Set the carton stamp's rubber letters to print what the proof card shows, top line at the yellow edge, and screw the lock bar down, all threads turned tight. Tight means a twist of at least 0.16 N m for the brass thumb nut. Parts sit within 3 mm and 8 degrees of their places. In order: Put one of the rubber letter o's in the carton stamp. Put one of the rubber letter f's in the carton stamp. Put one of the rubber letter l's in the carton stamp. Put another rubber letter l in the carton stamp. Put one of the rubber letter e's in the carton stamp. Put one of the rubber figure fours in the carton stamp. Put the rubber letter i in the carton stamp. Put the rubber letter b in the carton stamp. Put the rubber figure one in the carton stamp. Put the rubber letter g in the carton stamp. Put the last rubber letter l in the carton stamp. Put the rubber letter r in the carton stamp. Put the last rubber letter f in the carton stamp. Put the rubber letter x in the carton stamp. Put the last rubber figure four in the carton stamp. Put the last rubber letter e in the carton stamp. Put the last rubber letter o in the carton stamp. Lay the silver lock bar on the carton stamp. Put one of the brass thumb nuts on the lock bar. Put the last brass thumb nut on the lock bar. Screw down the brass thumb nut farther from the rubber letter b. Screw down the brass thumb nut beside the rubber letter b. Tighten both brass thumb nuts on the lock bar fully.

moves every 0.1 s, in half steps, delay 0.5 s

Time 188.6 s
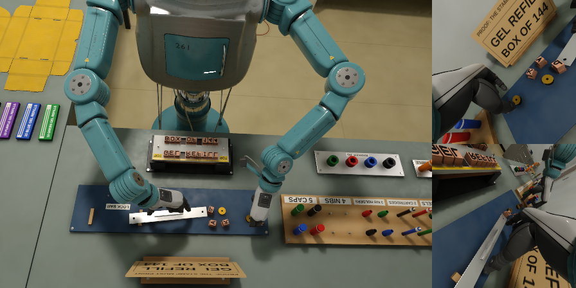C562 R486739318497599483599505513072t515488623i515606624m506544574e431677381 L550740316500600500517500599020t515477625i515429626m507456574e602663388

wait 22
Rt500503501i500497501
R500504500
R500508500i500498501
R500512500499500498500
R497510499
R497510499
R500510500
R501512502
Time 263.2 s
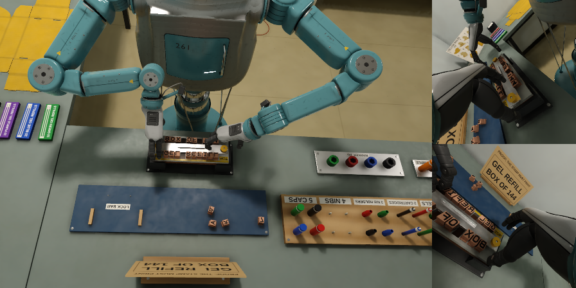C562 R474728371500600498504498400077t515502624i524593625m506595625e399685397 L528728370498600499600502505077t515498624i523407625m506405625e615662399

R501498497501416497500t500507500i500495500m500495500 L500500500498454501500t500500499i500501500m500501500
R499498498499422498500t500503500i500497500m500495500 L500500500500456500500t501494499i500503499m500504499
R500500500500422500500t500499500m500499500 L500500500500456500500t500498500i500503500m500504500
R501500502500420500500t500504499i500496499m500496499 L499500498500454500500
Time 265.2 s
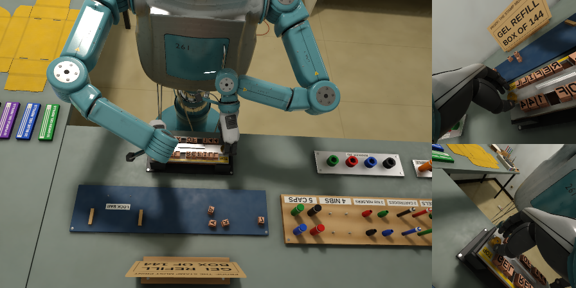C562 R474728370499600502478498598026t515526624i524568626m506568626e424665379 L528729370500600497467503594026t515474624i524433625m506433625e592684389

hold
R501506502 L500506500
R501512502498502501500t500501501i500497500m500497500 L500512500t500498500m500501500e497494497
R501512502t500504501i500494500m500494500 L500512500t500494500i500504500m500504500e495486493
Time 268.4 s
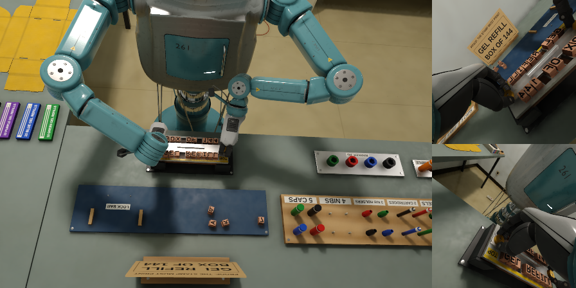C562 R474732371500600502511498599013t511533624i524561626m507560625e419665381 L528732371500600497512503599013t519467624i524436625m505441624e601665388

R496500499500490500500t500499500i499501500m500501500 L499498498500490500500t501501500i500499500m500499500
R496500499501478502500t500498500i499501500m500502500 L499498498500478500500t501501500i499499500m500498500e479504489
R497500499499464503500t501498500i499502500m500502500 L498498501500464500500t500501500i499498500m500498500
R498500501498440501500t501498500i500502500m500503500e543490489 L498500501500440500500t500501500i500497500m500497500
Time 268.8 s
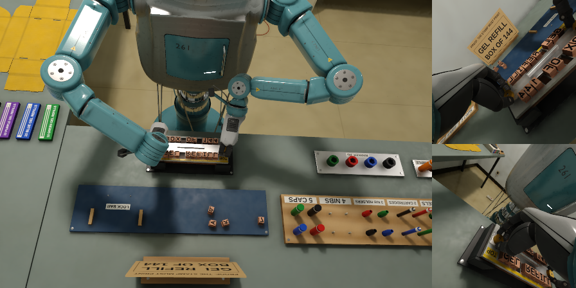C562 R474732371500600502511498599012t512533624i525561626m506558625e419665380 L528732371500600497512503599013t517467624i524436625m505441624e601665388

R498500501500428500500t502495500i500506500m500507500 L498500501500428500500t500502499i500497500m500497500e434534477
R500500500501440502500t502495500i500504499m501507500 L498500501500440500500i500499500e441516479
R502500499500460500500t502498500i500502499m501504500 L500500500500460500500e460500485
R500500500500480500500 L500500500500480500500t500501500i500501500m500498500
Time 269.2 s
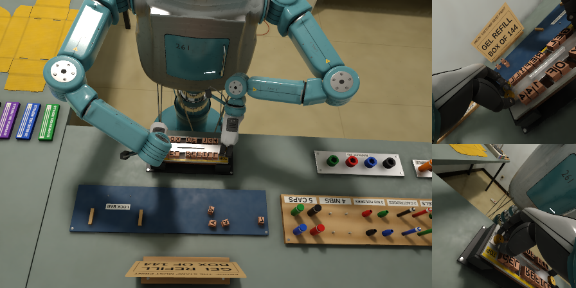C562 R474732371500600503500497600016t511530624i524563626m506560625e420665380 L528732370500600497500503600018t518470624i524435625m505439624e599665387

Rt501500500 Lt499501501m500498501
Lt498501501m501498501
Lm501498500
Rt500502500i500498500m500498500 Lt498498500i500503500m501502500
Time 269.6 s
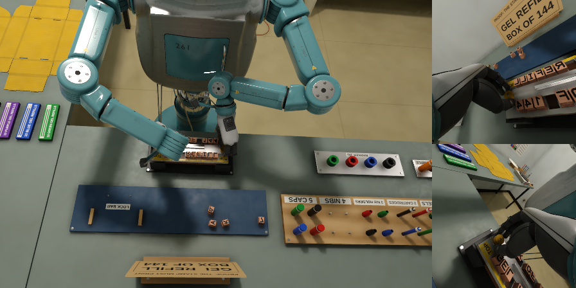C562 R474732370499600502458498591027t514526624i524568625m506567625e429664378 L528732371501600497458503591023t518472624i524432625m505436624e588670383

Rt500504500i500496500m500495500 L498500501t499495500i500505500m501505500e494490496
R498500501 Li500505500m500504500e492486495
Rt500503500i500496500m500495500 L497502499t500496500i500505500m500505500
Rt500498500i500496500m500495500 Lt500495499i500502499m500502499
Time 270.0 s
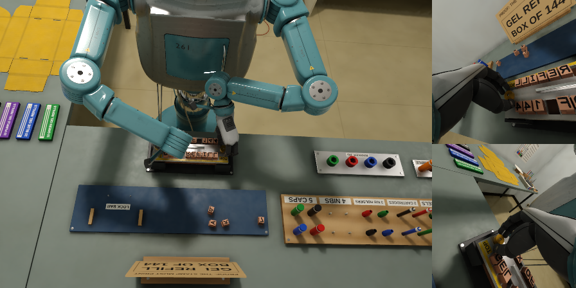C562 R474732370499600502453498588026t515527624i524568625m507567625e430663378 L528732371501600498453503588025t517473624i524433625m505434625e585670382

Ri500496500m500501500 Lt501486495i499506497m500507497
Rt500501500i499500500m500499500 Lt503476491i498510496m499510495
Rt501511498i499497499m500495498 Lt503475490i498512496m499512494
R499502498500502500500t502519495i498493497m499491496 L500500500500502500500t503478492i498511497m500511495
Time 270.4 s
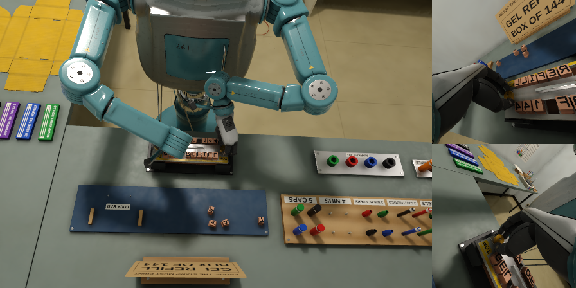C562 R474732371499600502453498588019t515529624i524564625m507563625e430663378 L528732371501600497453503588019t515470625i524436626m506437625e584669381

R499500498500514500500t501515496i499493498m499492497 L500498500499514498500t504477491
R498500501500528500500t501516495i499492497m499491496 L500498500499528498500t504476491i498512496m500512495
R498500501500540500500 L500498500500540500500
R500500500500550500500t503517495i499492498 L500498500500550500500i498513496e540470511
R500500500500554500500t505519494i498491498m500490496e465500509 L497498499500554500500
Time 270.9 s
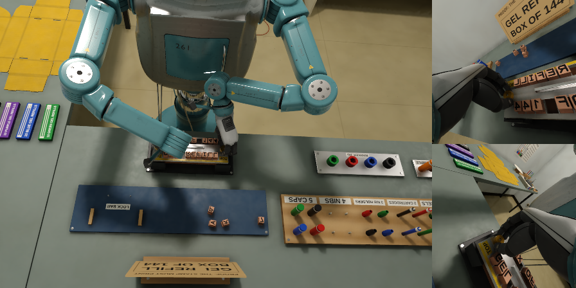C562 R474732371499600502453498588017t515530624i524562625m507561625e430663378 L527732371501600498453502588016t514469624i524438625m506438625e584668381

R500500500499554498500t506521493i498490497m500489495 L496498499501554502500t501476491m499509496
R498500501499546498500t507524491i497488495m500487494 L496498499501548502500
R497500499502536499500t508524491 L496498499500538500500
R497500499502522499500t509524491 L496498499500522500500t498477491i499515495
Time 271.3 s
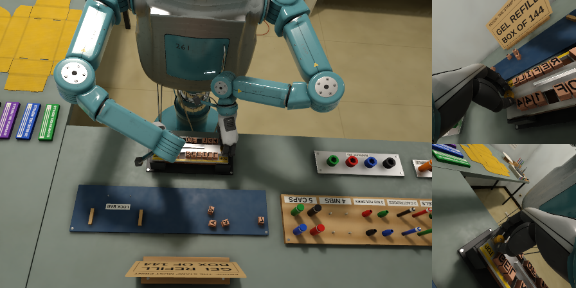C562 R473732371499600502474498596014t512531624i524561625m506561625e427664378 L528732371501600498474503596015t517468624i524437625m506439624e588666382

Rt510524491i498489496 Le505492502
hold
Rt511524491 Lt497477491m501506497
hold
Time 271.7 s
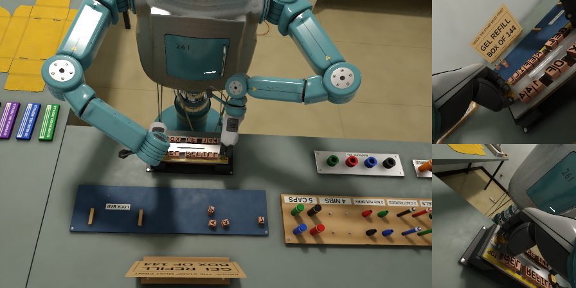C562 R474732371500600502509498600013t510532624i524560625m507560625e419665380 L528732371500600497509502600014t518467624i523436626m505441624e598660386

hold
Rt512524491 L498500501500500500500
hold
hold
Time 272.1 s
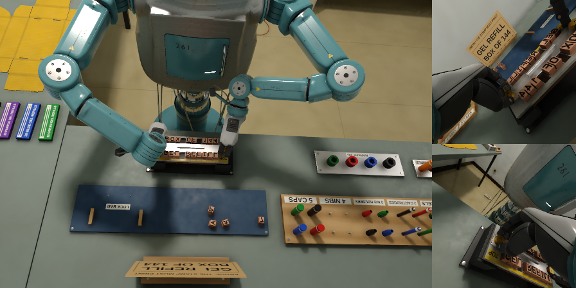C562 R474732371500600503516497599013t510532623i524560625m507561625e417665381 L528732371500600497515503599013t518467624i525437626m505441624e600659387

Rt513524491
L500500500
hold
hold
L498500501t497477491i496515494
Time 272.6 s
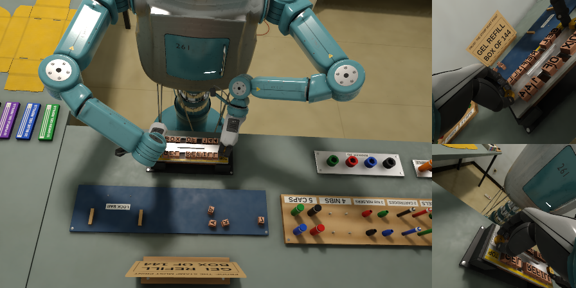C562 R474732371500600503515497599014t511532624i524560625m507561625e417665381 L528732371501600497515503599014t518467624i525437626m506441624e600659387

Rt509518494i498491497m499491496 Lt497484494i497511496m500504498
R497500499500496500500t503505499i499497499m500497499 L496498499500496500500t499495498i499503499m500501499
R497498499500490500500t500499500i500501500m500501500 L494498500501490502500t500501500i501500500m500499500
R498498501500478500500t500499500i500501500m500501500 L494496500501480502500t501501500i501499500m500499500
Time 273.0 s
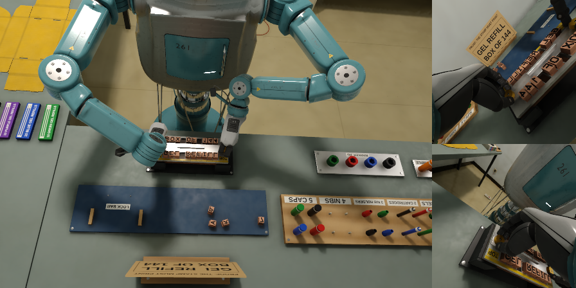C562 R474732371501600503515497599014t512532624i524561625m507560625e417665381 L528732371500600497515503599014t517467624i525437626m506441624e600659387

R498498501500464500500t501498500i500502500m500502500 L494496502500464500500t501501500i501498500m500498500
R498500501500440500500t501498500i500502500m500502500 L496498501500440500500t501502500i500497500m500498500e440526475
R500500500498424501500t501496500i500504500m500504500 L498500501500424500500t501503500i500496500m500497500
R502500499499434503500i500502500e545488488 L498500501500432500500m500498499
R503500501501454502500m500503500 L500500500499454498500e457518488
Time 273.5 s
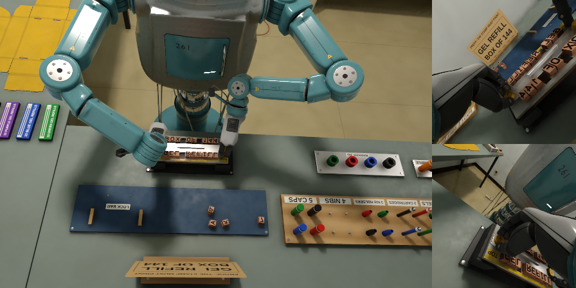C562 R474732370501600503512497599016t512531624i524562625m507561625e418665381 L528732371500600497511503599016t517469624i524436626m506440624e599660386

R501500502500478500500t501500500i500501500 L500500500499478498500
R500498500t501501500
R500500500500500500500t501501500 L500502500500498500500
Rt501500500 Lm500501500
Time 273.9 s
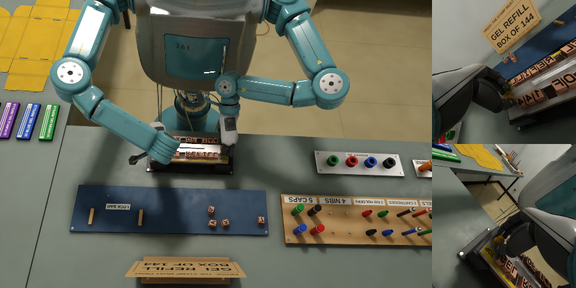C562 R473732370500600502473498596022t512528624i524565625m507564625e426665379 L527731371500600498473502596022t517471624i525433626m506436625e589665382

Rt502503500i500497500m499496500 Lt498498501i499505500m500500502e497492497
Rt501504500i500496500m499494500 L499502503t498496501i499506500m500502502
R502502499i500496500 Lt498496500i499506500m500503501e494486496
Rt500499500i500495500m500494500 L501502502t499494500i499506500m500505500
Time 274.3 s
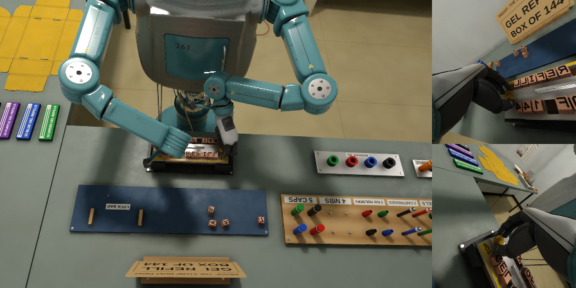C562 R473732371499600502453498588026t513526624i524566625m507567625e429663378 L527731371502600498453503588025t517473624i525431626m506435624e584667381

Ri500495500m500499499 Lt500499500i500506500m500500499e494482496
Rt500501500i499500500m500498499 Lt501492498i499504499m500503499
Rt501512497i499496498m500494497 Lt502483494i498507497m500508496
Rt502520494i498492497m499490496 Lt502480493i498508496m500510496
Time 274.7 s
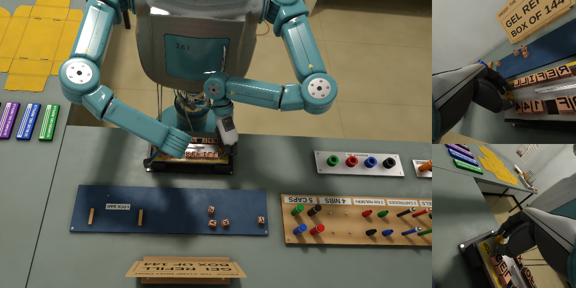C562 R473732371498600502453497588021t515528624i524564625m506564626e430663378 L527732371502600498453503588022t516471625i524435626m506435625e583667380

R500500500500502500500t502518495 L499500498500504500500
R500500500500514500500 L499500498500516500500t503479493i498511497m500510496
R500500500500528500500 L500498500498528501500t503477492i498511497m499511496
R500500500500542500500m500490496 L500498500498542501500
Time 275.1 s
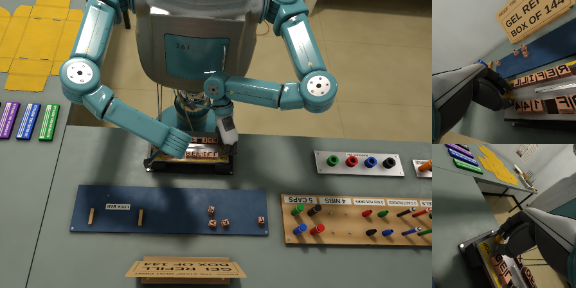C562 R474732371498600502453497588019t515527624i524561626m506562625e430664378 L527732371502600498453503588018t515470625i524438626m506436625e582664380

R500500500500552500500t502517495i499492497 L500498500500550500500i498512496
R500500500500554500500t503519494i498490497m500488495 L500498500500554500500t499481494i498511497m500508497
R500500500499552498500t505521492i498489496m500487494e461500510 L500500500500552500500t498480492i498512495m501509496
R500500500499546498500t507522492m500486494 L500500500500546500500t496477491i498514495m501510496
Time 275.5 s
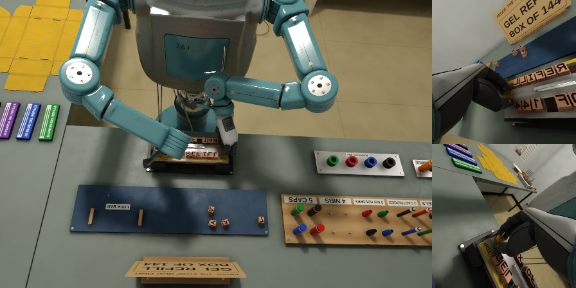C562 R474732370499600502457497590015t515531624i524561625m506561625e429664378 L527732371501600498457502590016t515468624i524438625m506437625e583663380

R502500499500536500500t509522492 L500500500500536500500t496475489i498516494m500511495
R502500499500520500500t511522492m499485493 L498500501501520502500t494475490
L496500501501508502500m500510496
Rt513522492 Lt493475490
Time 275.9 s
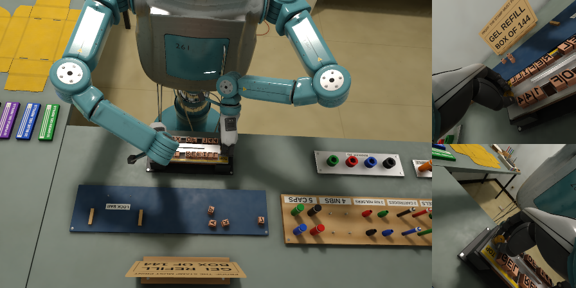C562 R473732371499600503489497599014t511532623i524560625m506561625e423666379 L528732371501600497489503599014t520467624i524437626m505439625e592659383

hold
L498500501
Rt514522492
hold
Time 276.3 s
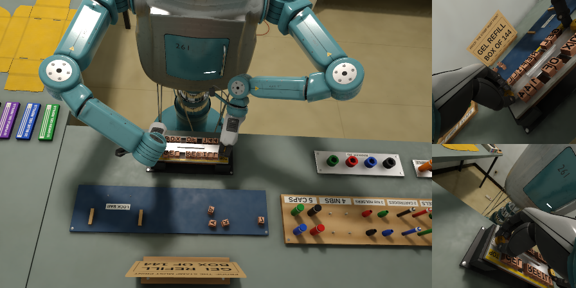C562 R473732371500600503515497599012t508533623i525558624m507562625e417666381 L528732371500600497515503599014t521467624i524436626m505440625e599656386

Rt515522492
Rt511516495i498494498m499489495 Lt498483494i498511497m500507497
R503498497500496500500t503505499i499498499m500497499 L496498501500496500500t499495498i500503499m500502499
R503498497500488500500t499500500i500501500m500501500 L496498501500488500500t500501500i500499500m500499500
R504498499499480498500t499499500i500501500m500501500 L498498501501476502500t500501500i500499500m500499500
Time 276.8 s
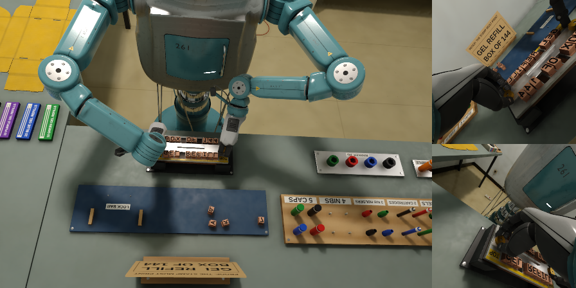C562 R473732371500600503515497599012t510533623i525558624m507562625e417666381 L528732371500600497516503599014t516466624i524437626m505440625e599656386

R503498501497474499500t500498500i500501500m500501500 L498498501501462502500t500502500i500498500m500498500
R503496501500472500500t500497500i500502500m500501500 L497498499500438500500t500502500i500498500m500498500e442528476
R502494499500474500500t501495500i500505500m500504500 L497500499500422500500t500505500i500496500m500496500
R499492498500482500500t503496500i499506500m500503499 L498500501500432500500t500505500i499498500m501495500
R500492500500488500500t504498500i498505500 L501502502499452498500t500503500m501497500e462524488
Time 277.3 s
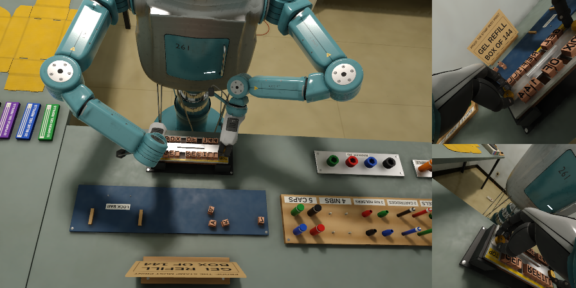C562 R473732370500600503509497600015t509532623i526560625m507564626e418666381 L528732371500600497510503599017t516468624i525435626m505438625e598657385

R500494500t504500501 L502500499499476498500
R500498500t503500501 Li500501499
hold
hold
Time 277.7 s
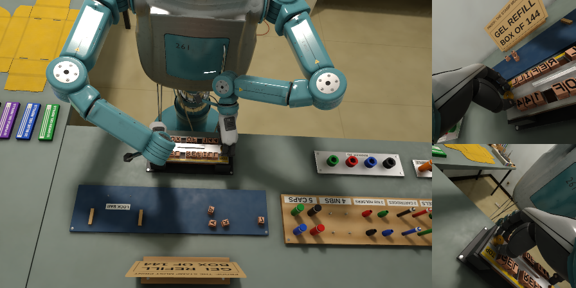C562 R474731370500600503491497600023t510527624i526564625m507567626e422665380 L527732371500600497467503594024t515472624i525432626m505435626e588662382

L500502500t500496500i500503500m500504500
L501502497t500495500i500504500m500506499
L501502497t500495500i500504500
Lt500496500i500504500m500506500
Lt500501500i500504500m501500500
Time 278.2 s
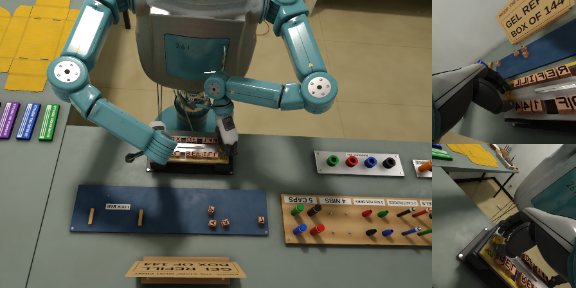C562 R474730370500600503488497599026t514526624i524568625m507568625e423665379 L527732371501600497453503588027t515474624i524433625m506432626e583665380

Li500504500
Lt500493498i500501499m500503498
Lt501484496i499505498m499508497
L501500502500512500500t501483495i499506498m499509497
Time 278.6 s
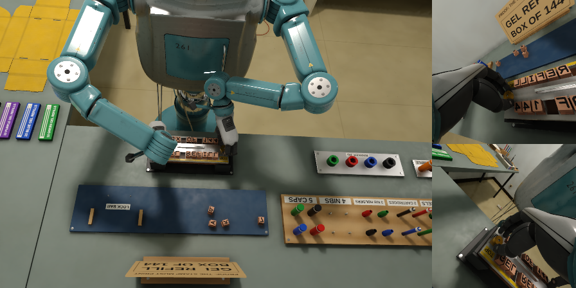C562 R474730370500600503488497599026t515526624i524568625m507568625e423665379 L528732371501600497453503588020t515471625i524437625m506437625e583665380

L500500500500528500500t502481495i498508498m500509497
L500498500500542500500t502481494i498508497m500509496
L500498500500550500500e540470511
L500500500500554500500
L500498500500554500500t498481494i499510497m499509497
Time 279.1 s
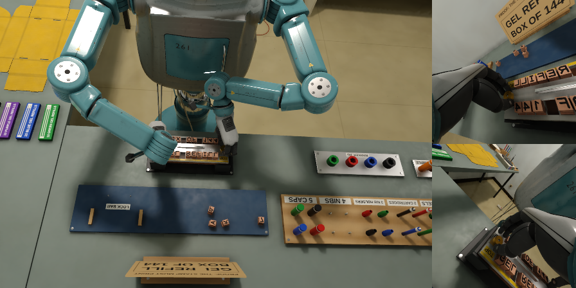C562 R474730370500600503488497599026t515526624i524568625m507568625e423665379 L528732371501600497453503588018t515471624i524438625m506438625e584665380

L500498500500546500500t496479492i499512496m500509496
L500500500500536500500t495477491i498513496m500510496e531478514
L500500500501522502500t495476490i498515495
hold
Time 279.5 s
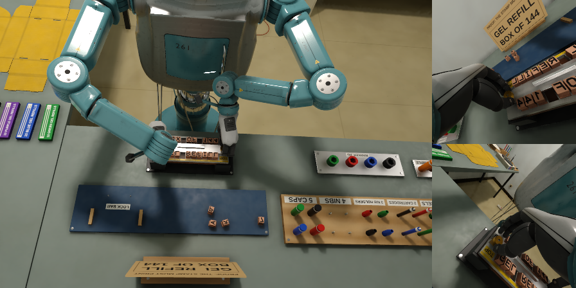C562 R474730370500600503488497599026t515526624i524568625m507568625e423665379 L528732371501600497479503598015t518469624i523438625m506439625e590662382

hold
L496498499500500500500
hold
hold
